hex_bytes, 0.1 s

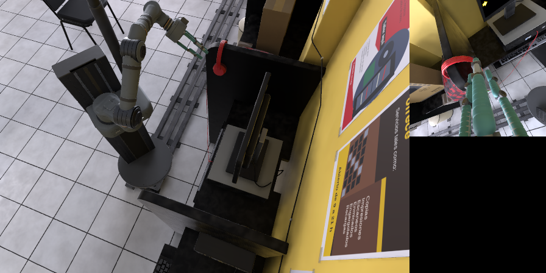R -41 962 959, 75 60 -27, -23 -14 -96, 40. Base. Camera 1369, -3 89 45, 100 4 0

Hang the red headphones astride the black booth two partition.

7FF7E189B800800800B03800800800
